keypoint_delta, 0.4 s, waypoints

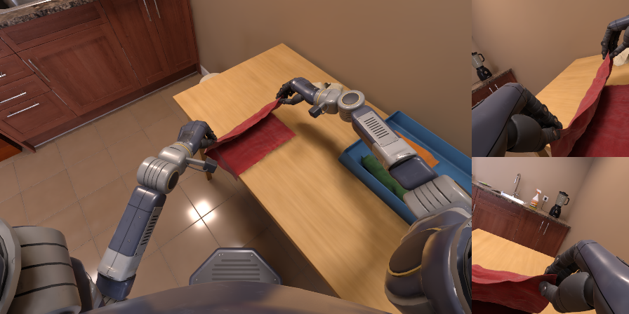R 162 542 550, -49 82 29, -40 -51 76, 0, tips 20 46 122, 21 58 126, 4 51 124, -13 49 121, -27 51 109. L -74 532 369, 33 86 39, -7 43 -90, 0, tips 15 -43 125, 23 -49 125, 4 -50 126, -12 -47 121, -28 -49 109. Base. Head 0 60. Camera 1521, 0 87 50, 100 0 0

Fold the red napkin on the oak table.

R521524475501502495499502494t498521489i499482492m500496498l500500500 L530529464490500509489499508t504470486i496517492m501510495r500500500l500500500
